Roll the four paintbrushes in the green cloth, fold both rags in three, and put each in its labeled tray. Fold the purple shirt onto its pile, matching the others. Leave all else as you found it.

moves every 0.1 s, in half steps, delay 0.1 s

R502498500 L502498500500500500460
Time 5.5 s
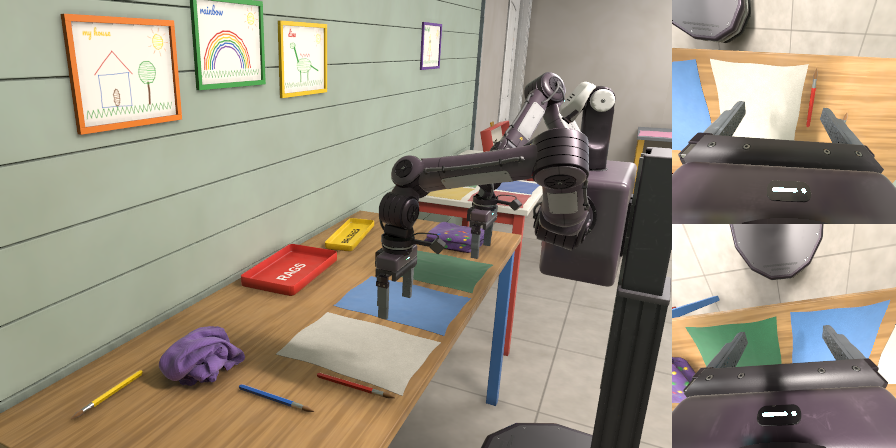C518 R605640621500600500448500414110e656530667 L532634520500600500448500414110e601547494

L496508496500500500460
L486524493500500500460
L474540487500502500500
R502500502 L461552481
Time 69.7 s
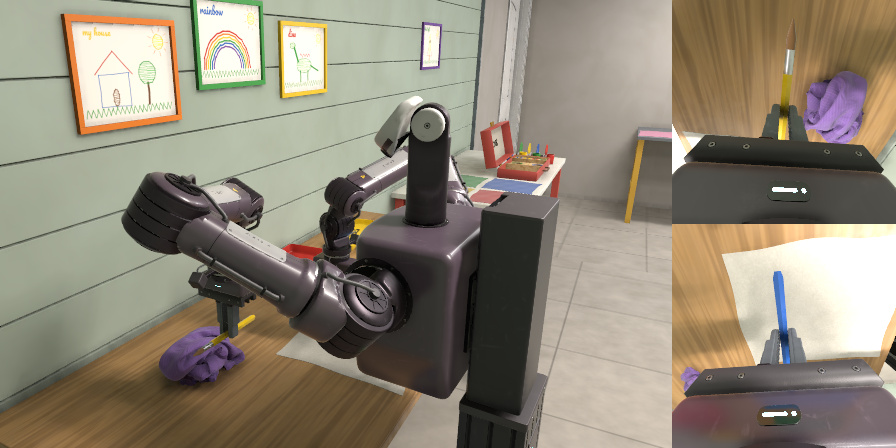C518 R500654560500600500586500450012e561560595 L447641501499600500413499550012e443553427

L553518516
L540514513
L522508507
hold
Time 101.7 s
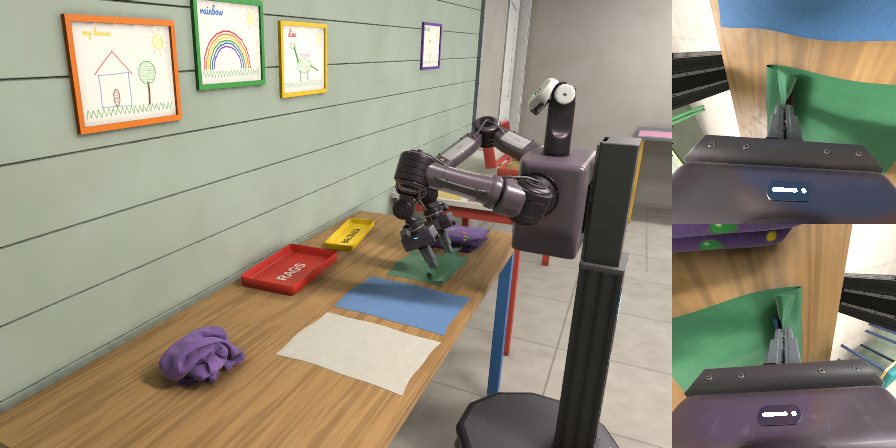C518 R598668692537586466574450455001e636571740 L580669659547586483426550545001e552576602

R496502502496500496500 L494502502498500494500
R496504502496500496500 L494504502498498494500
R496504504496500494500 L496504502496498494500
R494504504498500494500 L496504504496500494500
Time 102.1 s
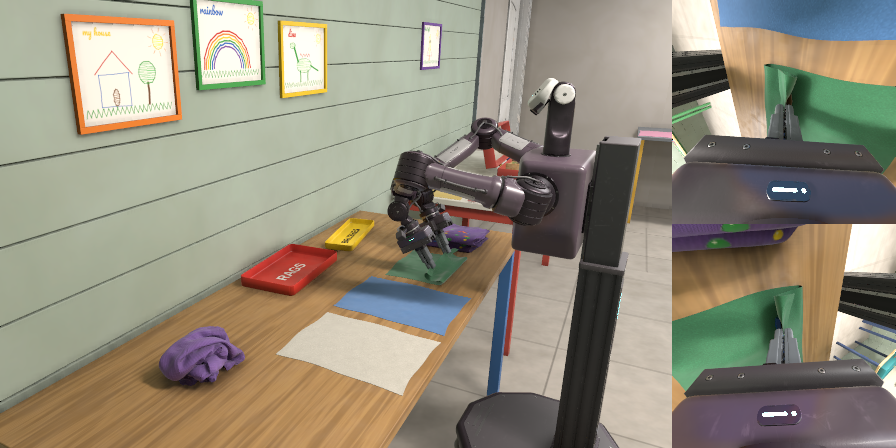C518 R597669693540584463572446457001e633572739 L578669660551584482428554544001e552577605

R496504502496500494500 L496504504498500494500
R496504502496500496500 L496504502498500494500
R496504502496502496500 L496504500498500494500
R496504502496502494500 L496504502498500496500
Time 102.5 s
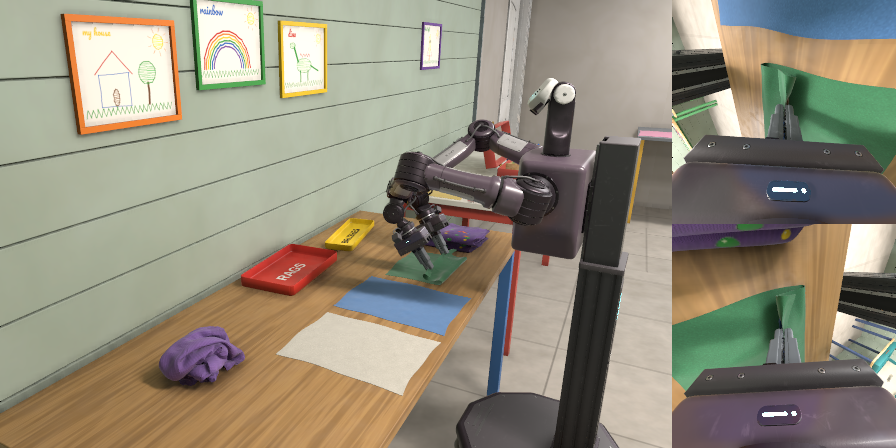C518 R595670694544581461570442458001e631574737 L577670661555581480431558542001e553578608

R496506502496500494500 L496504502498500494500
R496504504496500494500 L496506502496500494500
R498504502 L496506502496498494500
R500506502498500496500 L498504502498498494500
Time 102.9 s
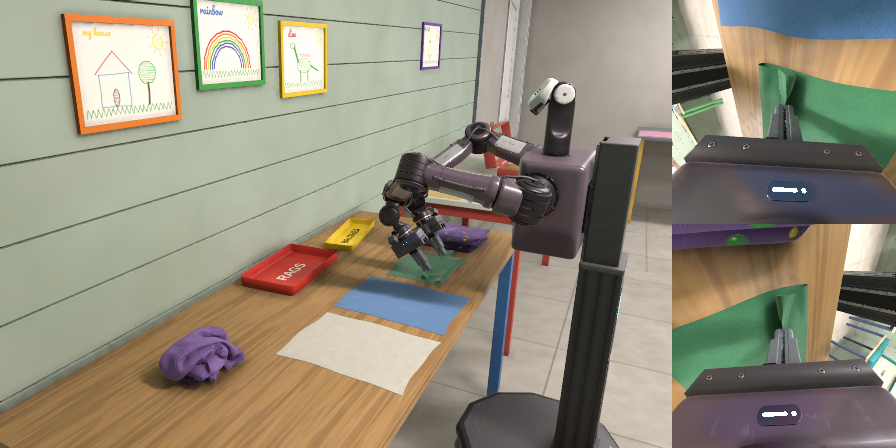C518 R594671694547578458567438460001e628575734 L575672662559578478433562541001e554580612

R500506500496500494500 L500504500498500494500e509500524
R500506500496500494500 L502506498496500494500e511496528
R502506500496500494500 L502506498496500496500e511498526
R504506498498500494500 L504506498496500496500e509502524
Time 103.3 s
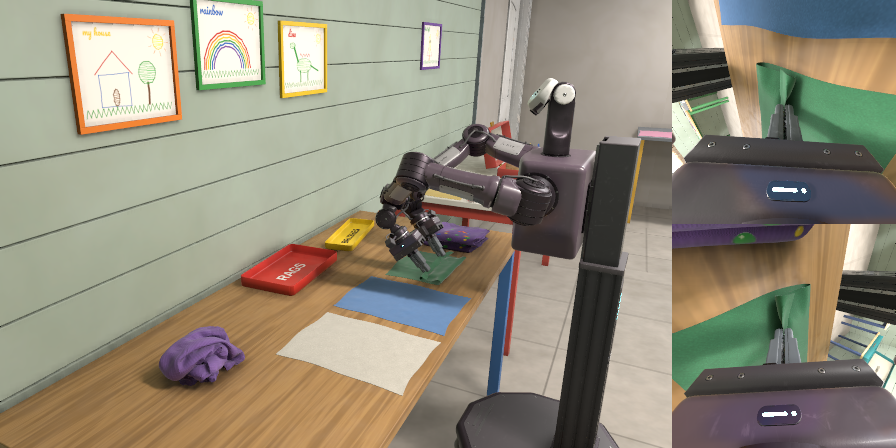C518 R593673695550575456565434462001e625577732 L575673662563574477436566539002e555580616

R506504498498500494500 L504504498498500496500
R506502498498500496500 L506504496498500494500
R508502496498500496500
R508502496 L508500496498500498500
